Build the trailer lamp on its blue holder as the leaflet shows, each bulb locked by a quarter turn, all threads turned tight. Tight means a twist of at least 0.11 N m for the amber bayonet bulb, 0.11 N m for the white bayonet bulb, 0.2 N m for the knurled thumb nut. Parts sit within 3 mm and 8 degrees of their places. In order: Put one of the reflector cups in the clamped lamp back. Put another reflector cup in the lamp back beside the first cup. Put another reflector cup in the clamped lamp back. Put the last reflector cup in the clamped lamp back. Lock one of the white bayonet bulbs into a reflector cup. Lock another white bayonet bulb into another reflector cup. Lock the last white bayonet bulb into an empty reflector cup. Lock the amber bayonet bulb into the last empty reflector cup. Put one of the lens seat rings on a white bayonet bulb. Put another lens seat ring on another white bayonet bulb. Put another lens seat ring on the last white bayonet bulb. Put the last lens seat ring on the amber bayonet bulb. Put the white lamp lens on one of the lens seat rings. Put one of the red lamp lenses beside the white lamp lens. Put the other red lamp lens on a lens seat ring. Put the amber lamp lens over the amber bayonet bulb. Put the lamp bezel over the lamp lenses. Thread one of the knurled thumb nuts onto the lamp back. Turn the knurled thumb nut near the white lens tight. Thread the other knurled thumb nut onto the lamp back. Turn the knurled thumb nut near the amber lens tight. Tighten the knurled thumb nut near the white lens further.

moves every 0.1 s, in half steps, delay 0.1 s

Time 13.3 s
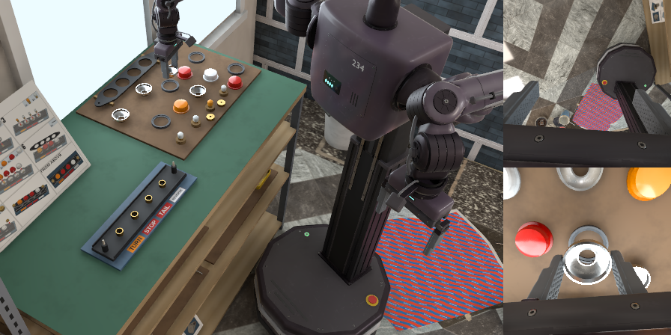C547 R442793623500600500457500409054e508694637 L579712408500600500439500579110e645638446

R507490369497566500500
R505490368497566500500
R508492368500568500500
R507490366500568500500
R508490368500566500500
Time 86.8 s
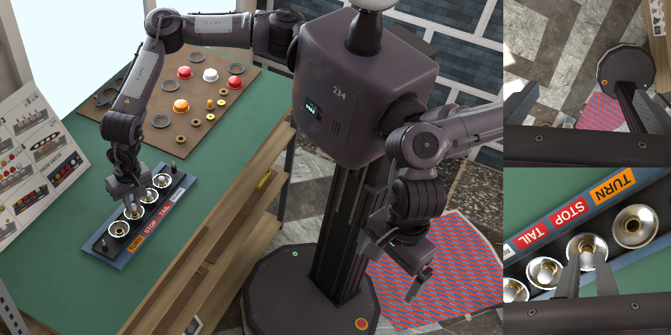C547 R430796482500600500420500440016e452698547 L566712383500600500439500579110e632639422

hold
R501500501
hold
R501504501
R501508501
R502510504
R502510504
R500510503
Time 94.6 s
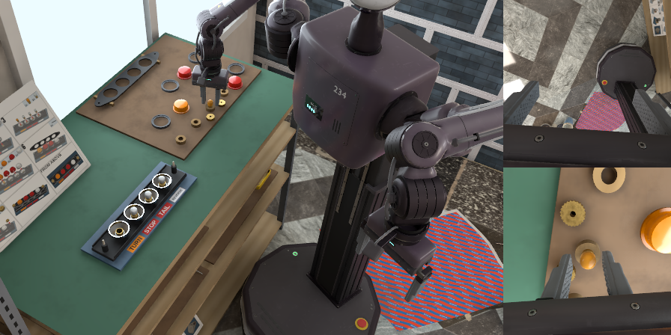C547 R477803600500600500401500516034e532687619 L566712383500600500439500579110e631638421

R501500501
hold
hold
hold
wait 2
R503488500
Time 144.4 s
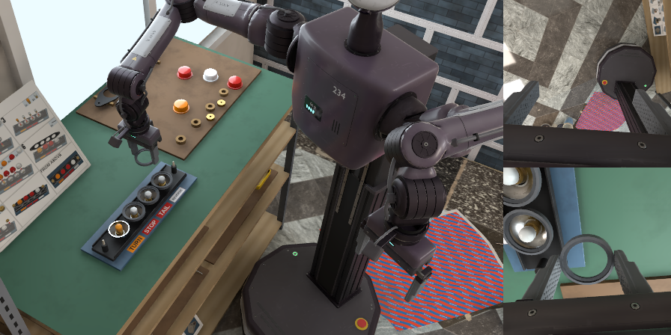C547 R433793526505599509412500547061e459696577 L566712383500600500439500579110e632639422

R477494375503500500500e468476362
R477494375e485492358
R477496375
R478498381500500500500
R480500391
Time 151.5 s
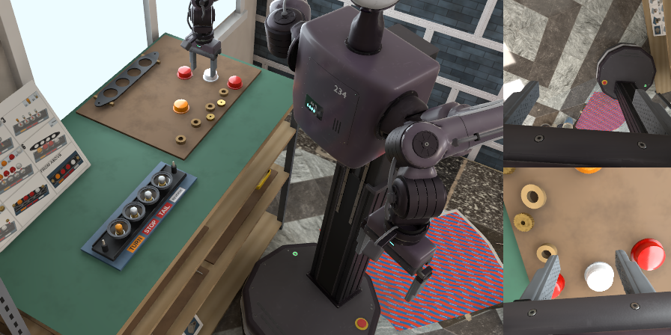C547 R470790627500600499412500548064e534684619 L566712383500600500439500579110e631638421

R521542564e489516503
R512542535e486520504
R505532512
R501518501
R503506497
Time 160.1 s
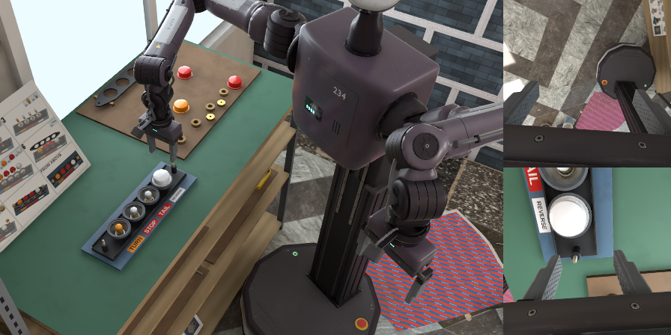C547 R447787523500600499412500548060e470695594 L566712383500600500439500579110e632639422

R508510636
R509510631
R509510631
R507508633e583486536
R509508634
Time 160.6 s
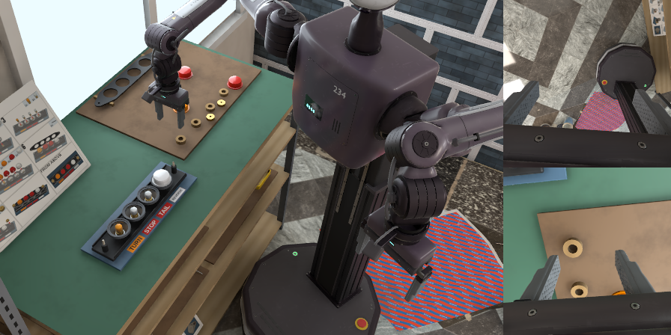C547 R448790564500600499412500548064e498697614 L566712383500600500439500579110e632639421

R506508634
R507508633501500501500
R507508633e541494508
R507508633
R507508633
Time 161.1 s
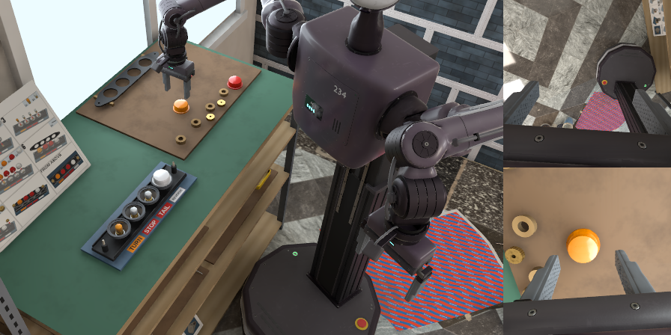C547 R450792598500600499412500548064e515693619 L566712383500600500439500579110e632639421

R509508634
R509510631e490496499
R506512613e479504497
R506516589e474508496
R504522549
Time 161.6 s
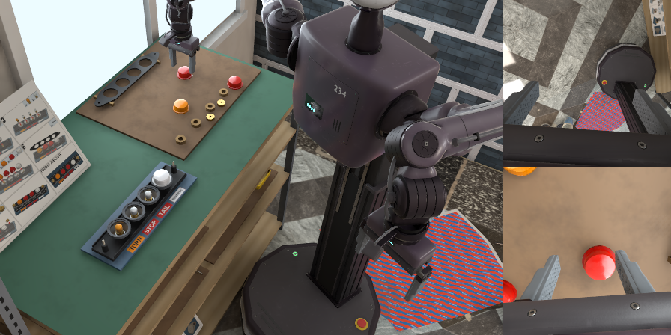C547 R451796638500600499412500548064e514692619 L566712383500600500439500579110e632638421

R504524514
R501516499
hold
hold
hold
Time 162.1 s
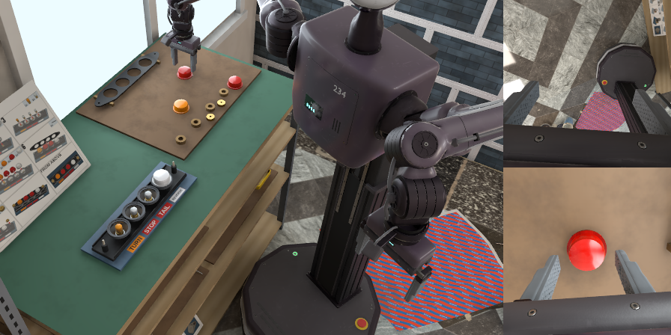C547 R451801644500600499412500548064e510693618 L566712383500600500439500579110e632638421

R503510500
R503522500
R503526500
R504524498
R504514498
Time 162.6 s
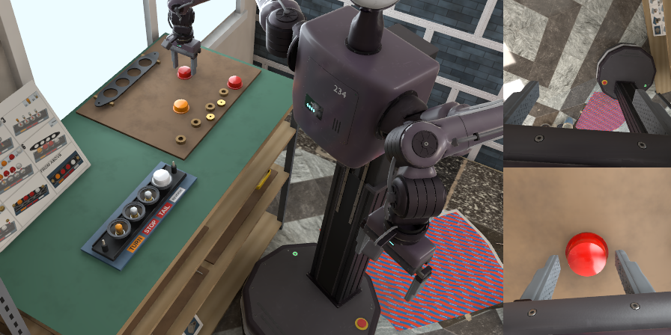C547 R451805644500600500412500548064e509695617 L566712383500600500439500579110e632638421

hold
hold
R503496500500500500476
hold
hold
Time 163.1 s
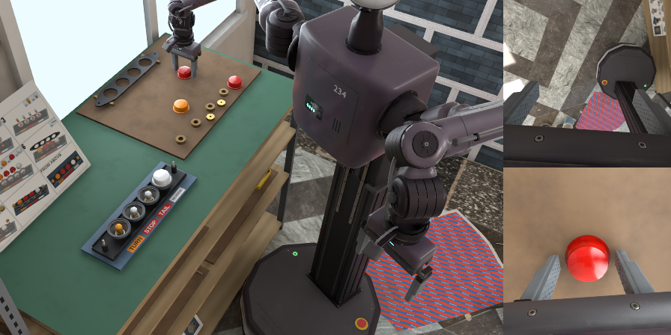C547 R452807644500600500412500548064e508696617 L566712383500600500439500579110e632638421

hold
hold
hold
hold
hold
hold
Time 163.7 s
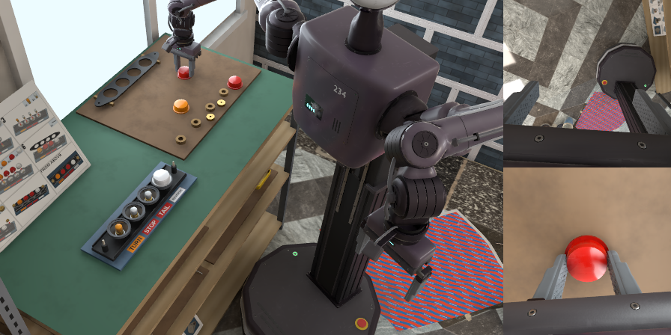C547 R452807644500600500412500548046e508696617 L566712383500600500439500579110e632638421

hold
R503484500
R503468500
R503444500
R502426491
R500430457501500499500e533484505
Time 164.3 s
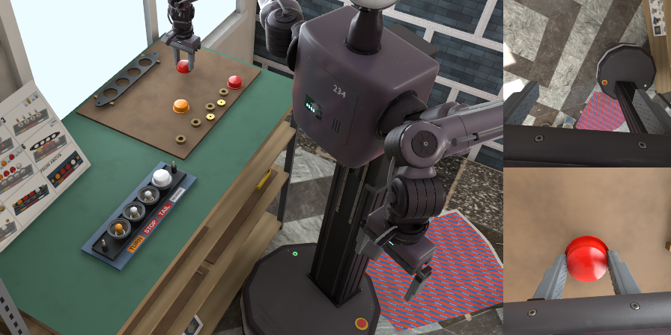C547 R451798644500600500412500548046e511693618 L566712383500600500439500579110e632638421

R495448418e533492505
R490472389501500499500
R489490372501500499500
R487496365501500499500e481490497
R490496365503500497500
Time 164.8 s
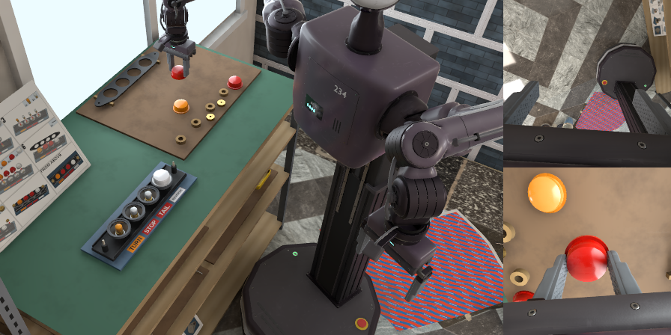C547 R449789621500600502412500548046e517690619 L566712383500600500439500579110e632638421

R492498364503500497500
R490496367501500499500
R491496369503500497500e428504479
R491496366504500498500
R492498364504500498500
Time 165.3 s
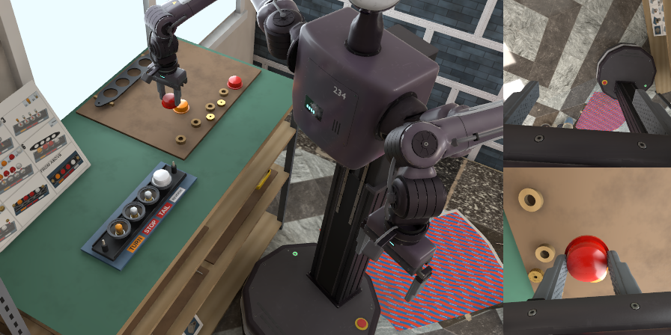C547 R446788580503600505412500548046e502690615 L566712383500600500439500579110e631639422

R488496366503500497500
R490496367503500497500
R490496367504500498500e399526421
R490496367503500497500e401514406
R490496367503500497500e408498393
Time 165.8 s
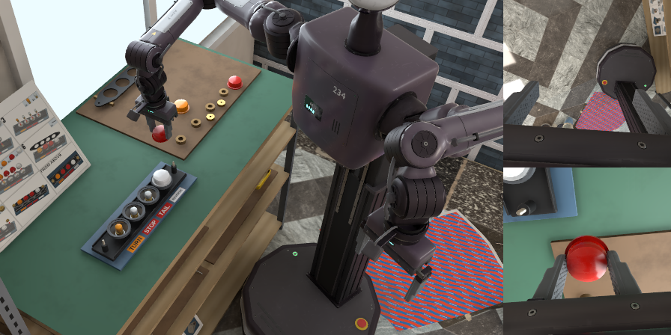C547 R443787542505599509412500548046e476697599 L566712383500600500439500579110e632639422

R490496367503500500500e417492380
R491496369503500500500e432478372 Le497500497
R493498373501500499500e447462367 Le496500499
R491500387e465456374
R496516424500500500500e482474400
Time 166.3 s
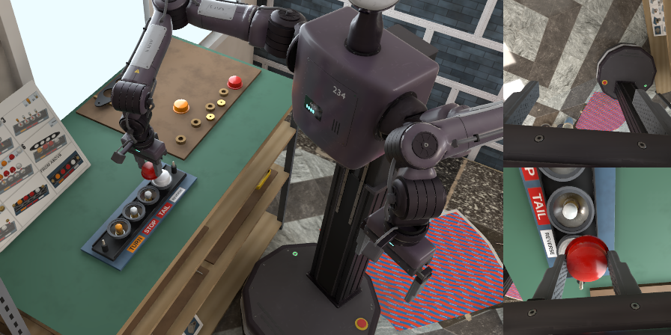C547 R440787509507599512412500548046e455693566 L566712383500600500439500579110e632639421

R498534460e491500441
R499538486
R500530500
R502516504
hold
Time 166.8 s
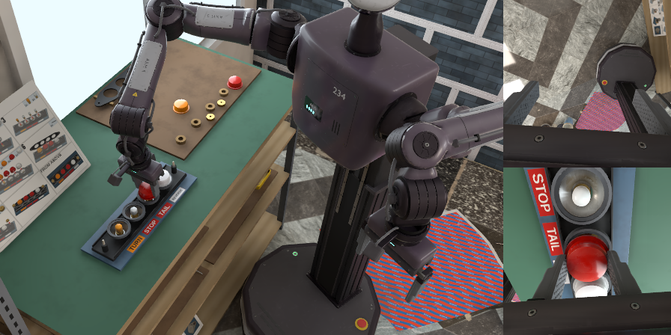C547 R439795497507599512412500548046e452691551 L566712383500600500439500579110e632639422

hold
R501504501
R501508501
R500506497
R497502495499500501500
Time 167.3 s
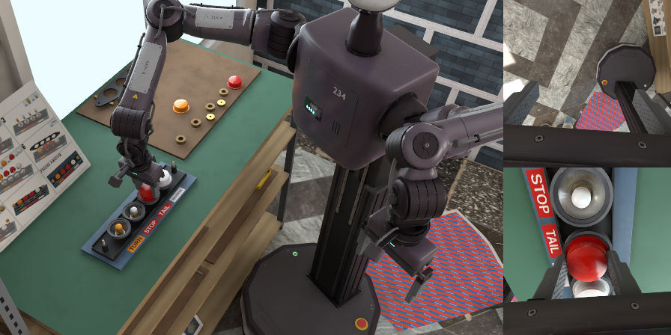C547 R439797497507599512412500548046e452692551 L566712383500600500439500579110e632639422

R499502499492500506500
R501504501484500509500
R503504505484500509500
R505502507486500506500
hold
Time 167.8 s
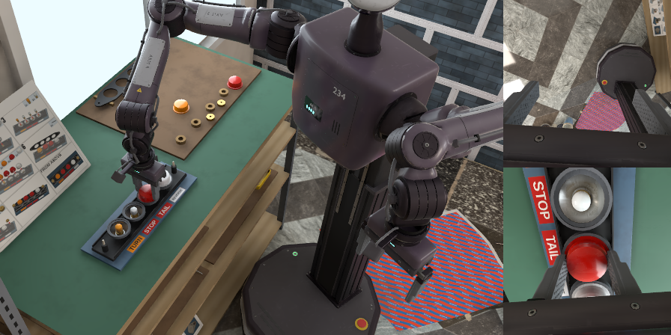C547 R438798497501600502412500548046e453693558 L566712383500600500439500579110e632639422

R501500501
hold
hold
R501500501500500500514
hold
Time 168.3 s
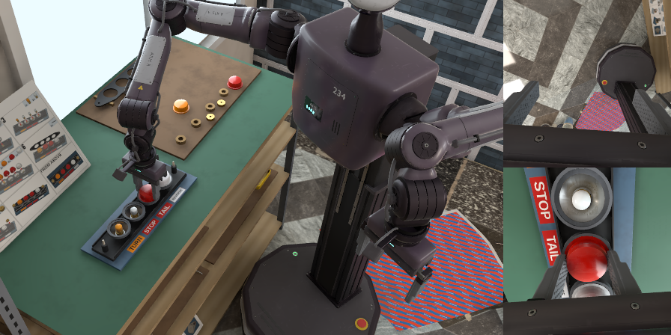C547 R438798497500600500412500548046e454693560 L566712383500600500439500579110e632639422

hold
hold
hold
hold
R503496503
R503484503
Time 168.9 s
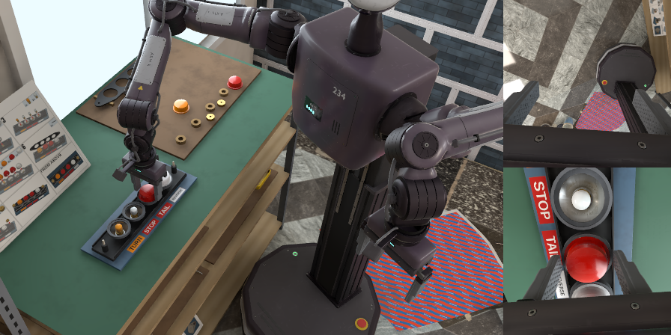C547 R438798497500600500412500548060e454693560 L566712383500600500439500579110e632639422

R502470504
R510454519
R519444541
R534460576e529486582
R546486605500500500504e544500604
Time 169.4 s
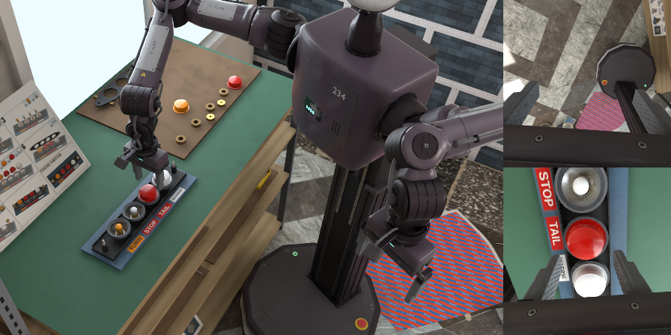C547 R440789501500600500412500548060e456690568 L566712383500600500439500579110e632639422

R553502620e560518613
R554508623e576528613
R554510623
R553510620
R556510620e624520589 Le494498497
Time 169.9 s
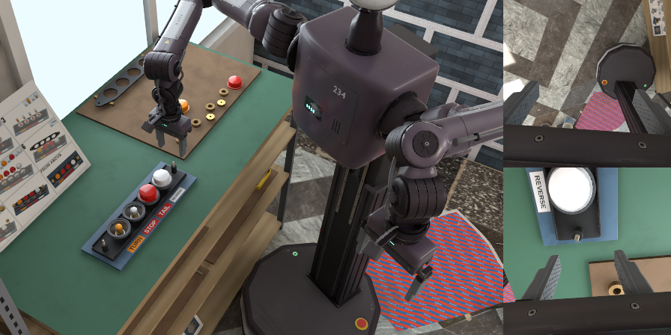C547 R452788530500600500412500548062e476696599 L566712383500600500439500579110e632639421

R556508620e629488572 Le494498497
R554506626e631468555
R551506623e634470539
R553508620e639474525
R555508622e634474510
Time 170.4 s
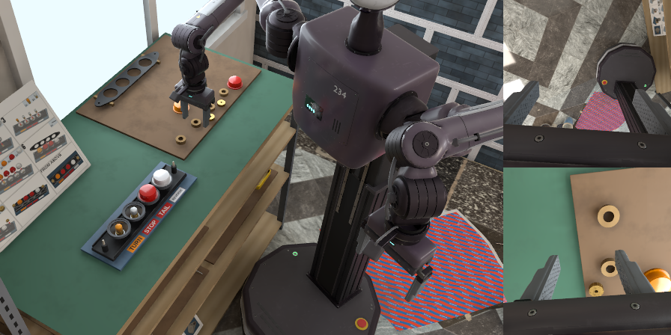C547 R468791567500600500412500548064e513694618 L566712383500600500439500579110e632639421

R553508620
R553510620e584442487
R553510620e547412480
R555508622e514400475
R553508620e487408475
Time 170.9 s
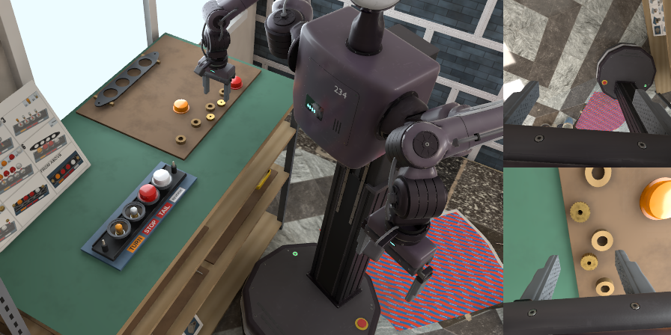C547 R482793598500600500412500548064e540679617 L566712383500600500439500579110e631638421

R550508618e465426479
R544512604e451450486
R536518583e446474492
R521524548e450494499
R508524518e460504502
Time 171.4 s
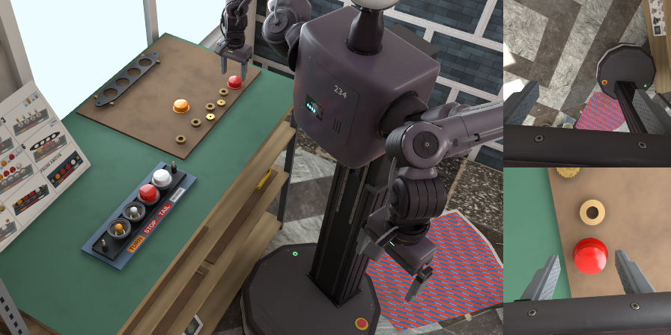C547 R496797631501600500412501548064e529662612 L566712383500600500439500579110e632639421

R503514503501500501500e477504501
hold
hold
hold
R503512500
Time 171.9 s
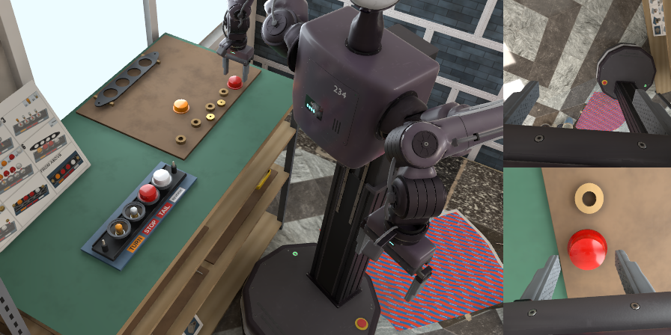C547 R496801633500600500412500548064e524663612 L566712383500600500439500579110e631639421

R501524501
R500528500
R501526499
R501514499
hold
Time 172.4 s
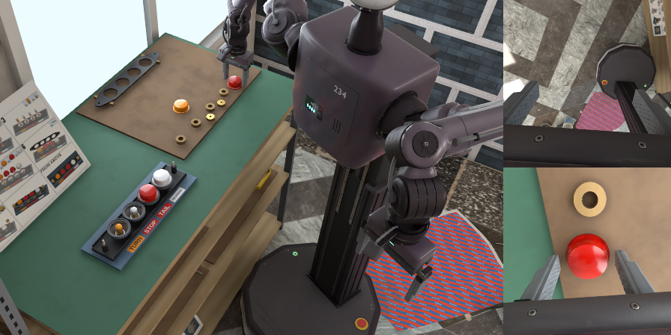C547 R497806633500600500412500548064e522667614 L566712383500600500439500579110e631638421

hold
R503498500500500500476
hold
hold
R500500500
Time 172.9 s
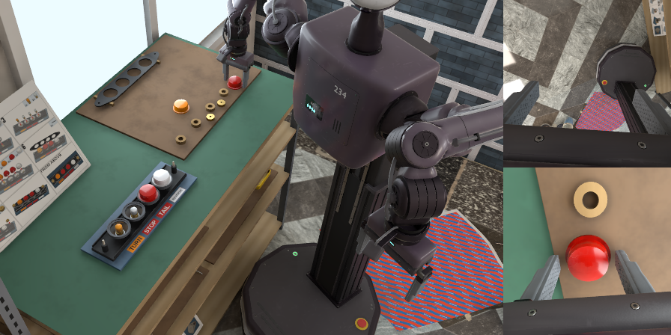C547 R497807633500600500412500548064e522668614 L566712383500600500439500579110e631638421

hold
hold
hold
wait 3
R503486500
R503470500
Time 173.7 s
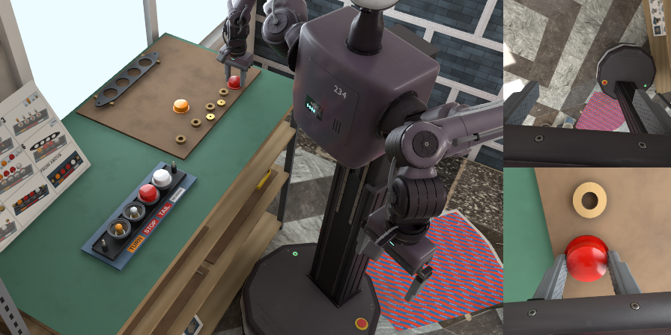C547 R496807633500600500412500548046e521668614 L566712383500600500439500579110e631638421

R503446500
R501428496
R493424478e514440467
R482434454
R466460421
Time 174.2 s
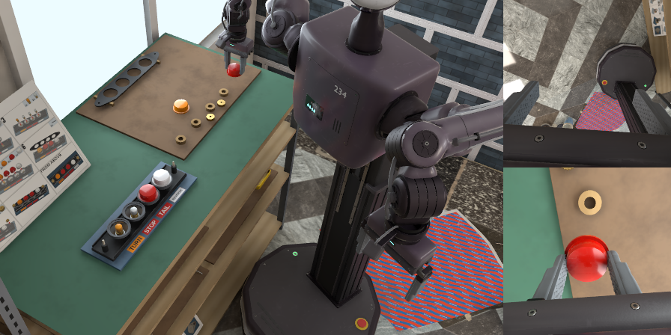C547 R496792631500600501412500548046e526656609 L566712383500600500439500579110e631639421

R454486395501500499500
R451498384
R450500382501500499500
R450500382501500499500
R450500382503500500500
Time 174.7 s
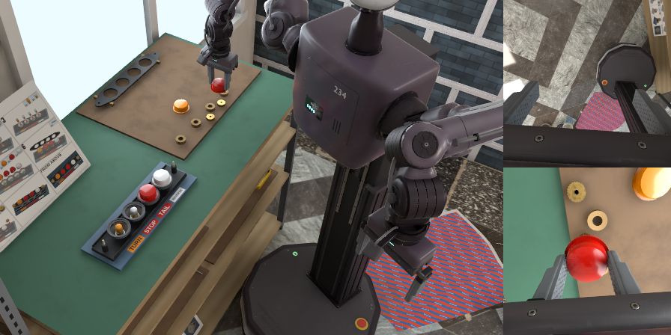C547 R484787603501600502412500548046e521652606 L566712383500600500439500579110e631639421

R451500384504500498500e436550518
R451500384503500497500e423566517
R448500384503500497500
R450500382
R450500382503500500500
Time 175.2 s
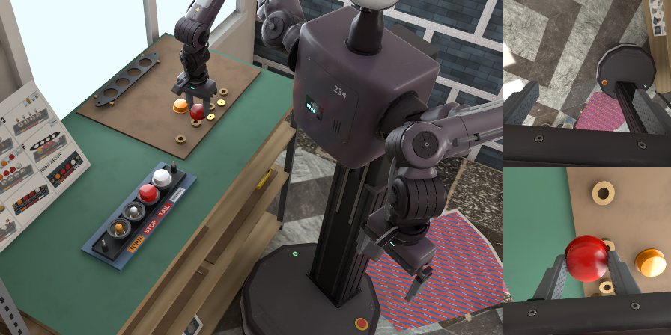C547 R469787570503600505412500548046e501667610 L566712383500600500439500579110e632638421

R454498392504500498500
R472498429
R488500468
R498498487
R499498489
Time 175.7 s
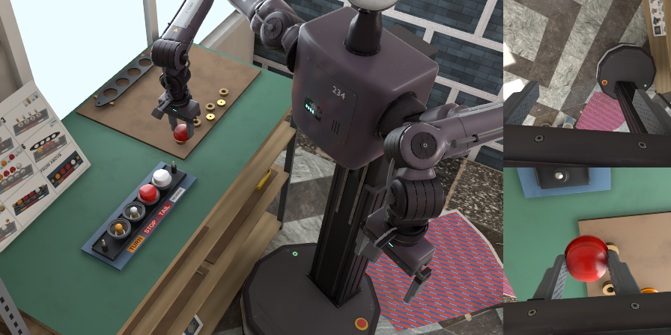C547 R459787547504600507412500548046e482689605 L565712383500600500439500579110e632639421

R497498489
R495500488
R494500486
R495498488503500500500
R498498487
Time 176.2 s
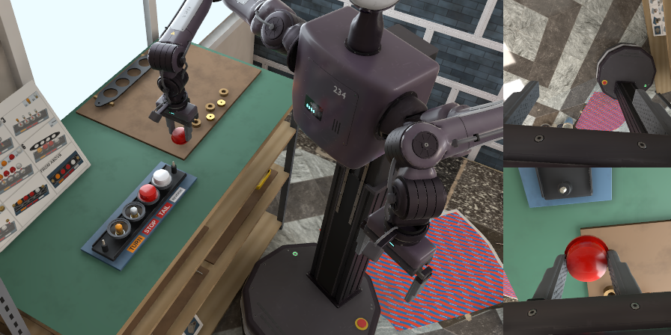C547 R457787544504600507412500548046e480693603 L566712383500600500439500579110e632639421

R498500487
R498500487
R498500487499500499500
R496500486e487504488 Le499500499
R495498488500500500500e482500487
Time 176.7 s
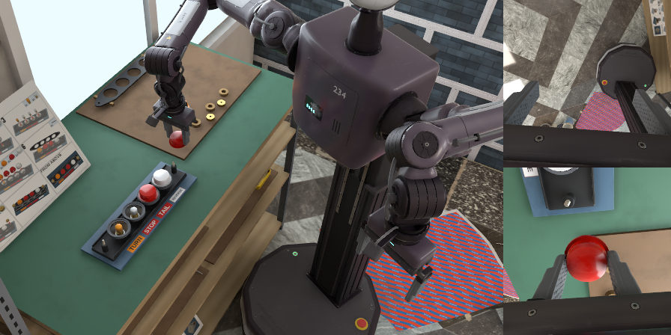C547 R456787540505600508412501548046e476698600 L566712383500600500439500579110e632639421

R494496486501500501500e481498485
R494498486e482498484
R495498488e482498484
R490498475e473498473
R472498435501500499500e442500432
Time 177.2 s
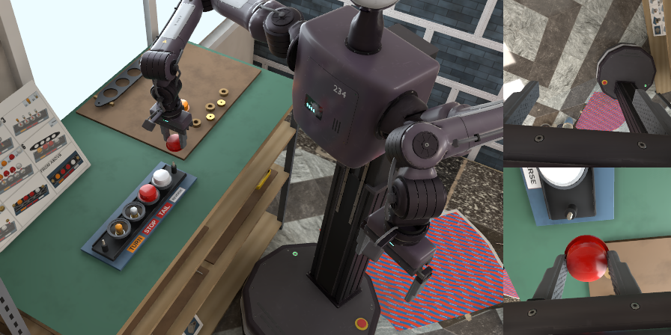C547 R454787536505599509412500548046e473698596 L566712383500600500439500579110e632638421

R456498396504500498500e420494391
R449498380e424478373
R449498380503500500500e441460364 Le498498496
R452498382501500499500e457450359
R453498388501500501500e475456357
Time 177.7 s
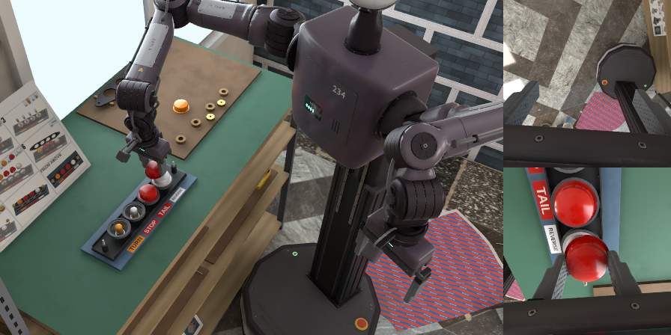C547 R441787506507599512412500548046e456693568 L565712383500600500439500579110e632638421

R456498396501500501500e490480365
R461506412
R476526443
R490540475
R498536496
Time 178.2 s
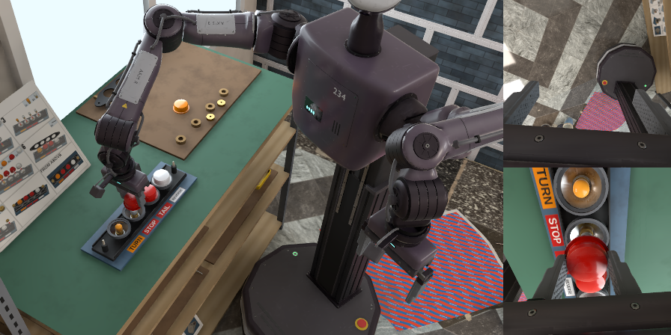C547 R431791483507599513412500548046e453689536 L566712383500600500439500579110e632639422

R500526503
R503512503
R503502503
hold
hold
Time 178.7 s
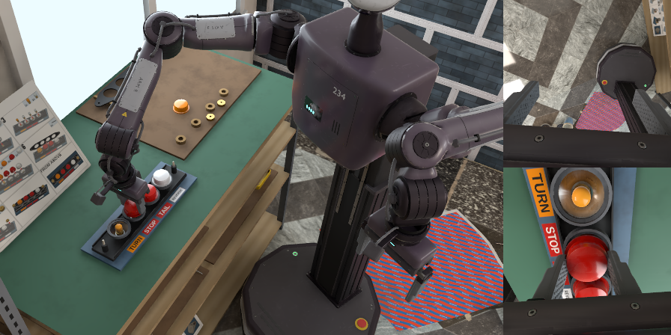C547 R431796483507599513412500548046e453693534 L566712383500600500439500579110e632639422

hold
hold
R502500504
hold
R502498504
hold
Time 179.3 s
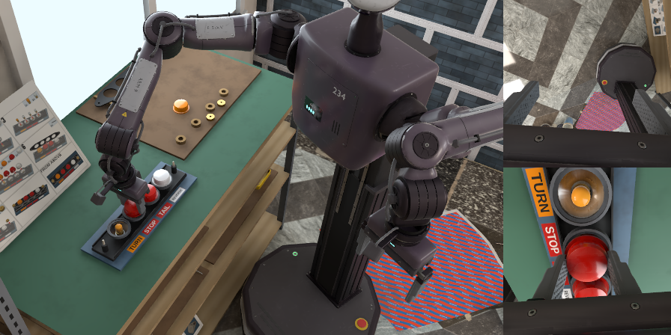C547 R431796483507599513412500548046e453693534 L566712383500600500439500579110e632639422

hold
R500502503
R501506501
R500506497
R497502495
R499504499492500503500
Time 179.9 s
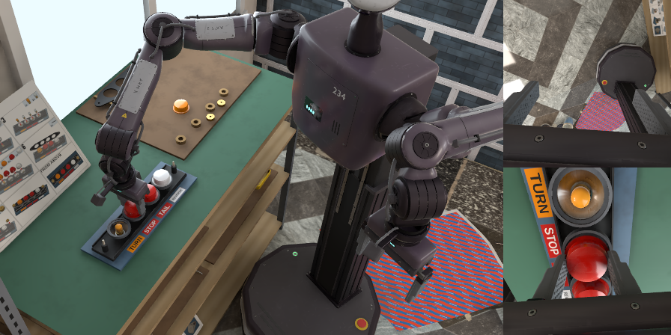C547 R431797482507599513412500548046e453693534 L566712383500600500439500579110e632639422

R503506503484500509500
R503504508484500509500
R503502508486500506500
hold
R503500503
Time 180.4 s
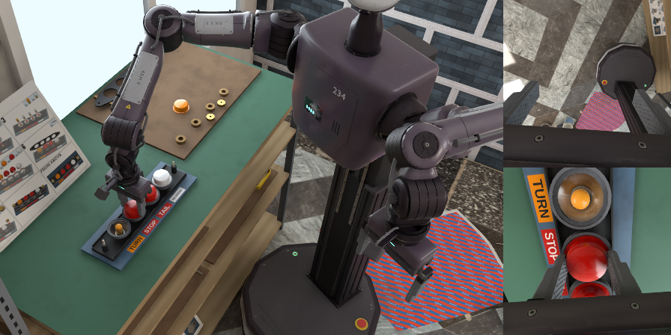C547 R430798483501600502412500548046e452694544 L566712383500600500439500579110e632639422

hold
hold
R501500501500500500514
hold
hold
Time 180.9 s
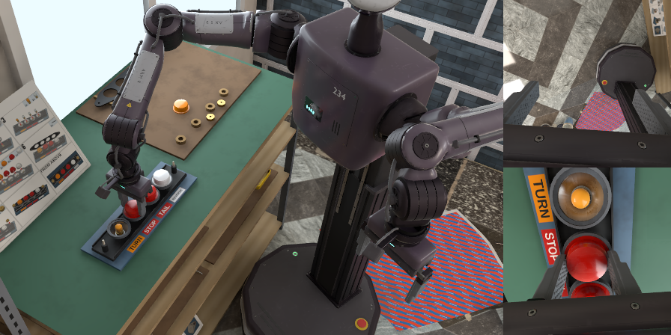C547 R431798483501600501412500548046e452694544 L566712383500600500439500579110e632639422

hold
hold
hold
R501496501
R501486501
